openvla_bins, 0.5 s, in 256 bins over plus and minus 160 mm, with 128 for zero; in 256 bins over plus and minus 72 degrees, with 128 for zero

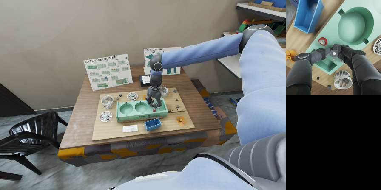R 81 74 860, 0 68 73, -72 -51 47, 14, tips 0 -21 175, 15 8 176, -15 23 179. Base. Head -18 47. Camera 1594, 0 -68 -73

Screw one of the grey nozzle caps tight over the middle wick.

128 128 128 128 128 128 62 128 123 129 128 149 130 128 134 128 128 128 128 128 128
